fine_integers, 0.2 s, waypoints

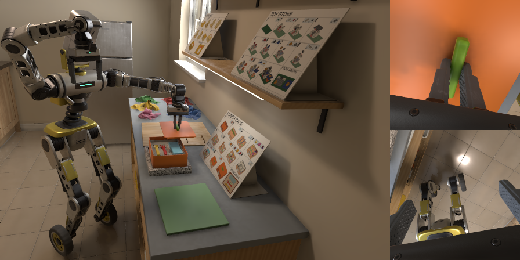R 422 -198 452, 0 0 -100, 0 -100 0, 110. L 556 256 151, 0 0 -100, -66 -75 0, 13. Base. Camera 1403 -863 697, -51 78 -37, 82 57 7
42177,-19764,45242,-31413,10,-3,11000,55554,25605,15134,29353,-11091,-6,1342,0,0,0

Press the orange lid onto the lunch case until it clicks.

42160,-19787,45239,-31403,11,0,11000,59974,12205,15232,29456,-10864,84,37,-67,7,-4
